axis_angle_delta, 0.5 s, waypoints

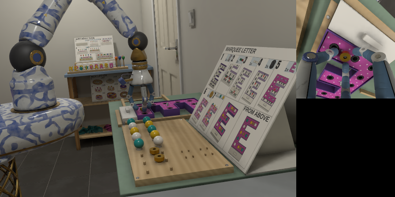R 437 -79 32, 0 0 -100, 36 93 0, 38, tips 0 -27 146, 23 13 146, -23 14 146. Base. Camera -128 -1035 304, 51 83 -21, 84 -54 -7

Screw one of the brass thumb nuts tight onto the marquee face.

position: 0.0 0.0 0.0; rotation: 0.00 0.00 1.00 52.1; gripper: 1.7; thumb: 0.0 0.6 -0.2; index: -0.8 -0.4 -0.2; middle: 0.7 -0.4 -0.2
